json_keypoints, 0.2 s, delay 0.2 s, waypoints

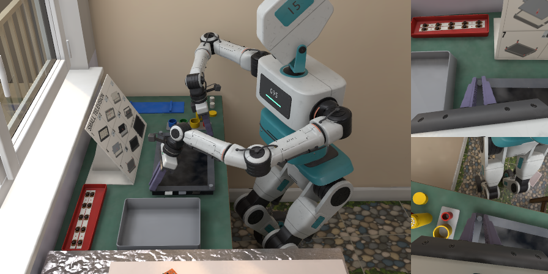R 269 -284 783, -23 9 -97, 35 94 1, 23. L 620 -58 785, 42 -14 -90, -30 -95 0, 15. Base. Camera 1020 1228 1949, -35 -73 -58, -90 44 -1
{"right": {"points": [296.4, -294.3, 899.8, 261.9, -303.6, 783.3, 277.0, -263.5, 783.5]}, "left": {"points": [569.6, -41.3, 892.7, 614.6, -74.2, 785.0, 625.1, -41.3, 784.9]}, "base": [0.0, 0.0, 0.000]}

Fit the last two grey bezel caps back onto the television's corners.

{"right": {"points": [296.6, -293.5, 903.5, 266.0, -292.9, 787.0, 273.0, -274.2, 787.0]}, "left": {"points": [570.0, -42.4, 892.3, 617.0, -67.4, 784.3, 623.1, -48.3, 784.4]}, "base": [0.0, 0.0, -0.001]}
